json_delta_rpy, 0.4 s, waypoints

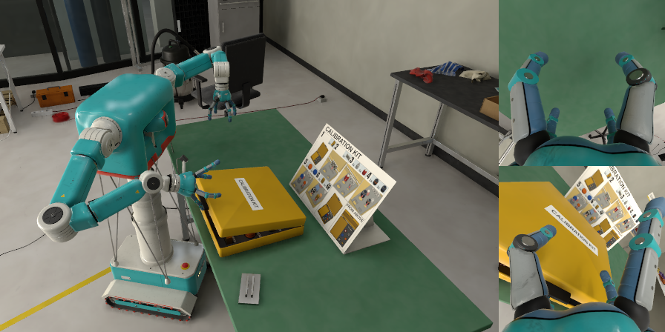R 442 -287 175, 80 50 -33, 53 -85 0, 95, tips 0 -55 123, 95 0 110, 0 54 123, -97 0 108. L 330 251 173, 0 -11 -99, -71 -70 8, 119, tips 0 66 123, 66 0 123, 0 -66 123, -66 0 123. Base. Camera 779 -1273 952, -17 81 -56, 98 20 -1

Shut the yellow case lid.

{"right": {"position": {"x": -3.3, "y": -2.3, "z": -16.1}, "rotation": {"roll": 1.0, "pitch": -1.2, "yaw": 0.0}, "grip": 0.76, "thumb": {"thumb_x": 0.0, "thumb_y": 0.6, "thumb_z": 0.0}, "index": {"index_x": 1.6, "index_y": 0.0, "index_z": -1.6}, "middle": {"middle_x": 0.0, "middle_y": 0.3, "middle_z": 0.0}, "ring": {"ring_x": 3.0, "ring_y": 0.0, "ring_z": 2.5}}, "left": {"position": {"x": 0.5, "y": 0.2, "z": -0.2}, "thumb": {"thumb_x": 0.0, "thumb_y": -0.1, "thumb_z": 0.0}, "index": {"index_x": -0.6, "index_y": 0.0, "index_z": 0.1}, "middle": {"middle_x": 0.0, "middle_y": 0.1, "middle_z": 0.1}, "ring": {"ring_x": 0.7, "ring_y": 0.0, "ring_z": 0.1}}}
